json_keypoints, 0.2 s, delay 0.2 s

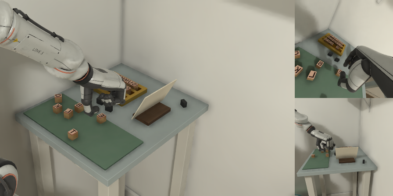R 542 40 53, 7 -1 -100, 97 -22 7, 10, tips 25 44 155, 25 89 157, 9 62 105, -14 57 94, -30 55 85. Camera -270 -539 769, 74 38 -55, 49 -87 6
{"arm": {"points": [534.1, 41.3, 172.4, 527.6, 43.1, 51.6, 556.8, 36.6, 53.7], "thumb": [24.6, 44.0, 154.6], "index": [24.9, 88.9, 156.9], "middle": [8.7, 61.5, 105.1], "ring": [-14.1, 56.9, 93.9], "little": [-30.0, 55.4, 84.6]}}

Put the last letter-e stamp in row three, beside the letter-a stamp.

{"arm": {"points": [532.9, 42.4, 168.8, 526.6, 43.8, 48.1, 555.5, 37.2, 50.1], "thumb": [24.7, 43.9, 154.6], "index": [24.7, 89.0, 156.9], "middle": [8.6, 61.5, 105.2], "ring": [-14.2, 57.1, 93.9], "little": [-29.9, 55.9, 84.1]}}
